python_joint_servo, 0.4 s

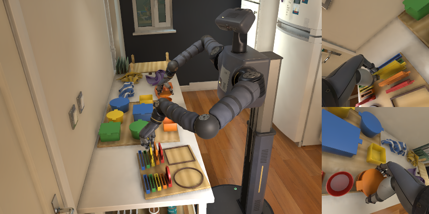R joints 49 95 -71 123 53 -64 70, 377 -469 111, -23 1 -97, 83 -52 -20, 88, tips 13 -3 125, 21 99 125, 4 100 126, -12 95 122, -28 95 107. L joints 76 41 -90 108 48 -83 77, 534 164 121, -15 9 -99, -98 -14 14, 0, tips 14 -40 125, 24 -52 126, 6 -53 125, -10 -43 56, -22 -42 51. Torso joints 782. Base. Camera 563 1279 894, -7 -89 -45, -99 11 -5
right.servo_j([0.856, 1.666, -1.243, 2.144, 0.921, -1.123, 1.223])
right.gripper.move(0.088)
right.move_thumb(0.013, -0.003, 0.125)
right.move_index(0.021, 0.099, 0.125)
right.move_middle(0.004, 0.100, 0.126)
right.move_ring(-0.012, 0.095, 0.122)
right.move_little(-0.028, 0.095, 0.107)
left.servo_j([1.335, 0.717, -1.571, 1.892, 0.832, -1.456, 1.339])
left.gripper.move(0.000)
left.move_thumb(0.014, -0.040, 0.125)
left.move_index(0.024, -0.052, 0.126)
left.move_middle(0.006, -0.053, 0.125)
left.move_ring(-0.010, -0.043, 0.056)
left.move_little(-0.022, -0.042, 0.051)
torso.move(0.782)
base.move(0.000, 0.000, 0.000)

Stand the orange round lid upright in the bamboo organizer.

right.servo_j([0.856, 1.666, -1.243, 2.143, 0.923, -1.122, 1.221])
right.gripper.move(0.073)
right.move_thumb(0.016, 0.046, 0.121)
right.move_index(0.019, 0.069, 0.126)
right.move_middle(0.005, 0.083, 0.125)
right.move_ring(-0.012, 0.090, 0.122)
right.move_little(-0.028, 0.096, 0.107)
left.servo_j([1.317, 0.731, -1.563, 1.894, 0.826, -1.415, 1.339])
left.move_thumb(0.021, -0.086, 0.096)
left.move_index(0.018, -0.030, 0.116)
left.move_middle(0.005, -0.036, 0.114)
left.move_ring(-0.010, -0.043, 0.055)
left.move_little(-0.021, -0.041, 0.052)
